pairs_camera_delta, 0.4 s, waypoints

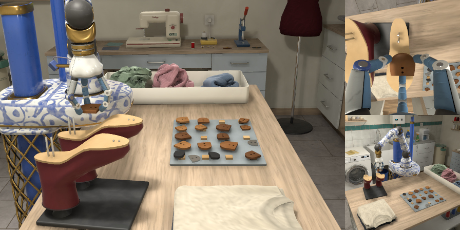R -231 -24 1121, 3 93 37, 64 -30 71, 53, tips 0 -35 146, 30 17 146, -30 17 146. Base. Camera 637, -2 -93 -36

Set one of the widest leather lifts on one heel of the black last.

position x=-9 y=+5 z=-8 rotation rx=-0.5 ry=-0.5 rz=+0.1 grip=-15 thumb thumb_x=+0 thumb_y=+12 thumb_z=-4 index index_x=-17 index_y=-10 index_z=-6 middle middle_x=+16 middle_y=-9 middle_z=-6 | base forward=+0 left=+0 turn_left=+0.0
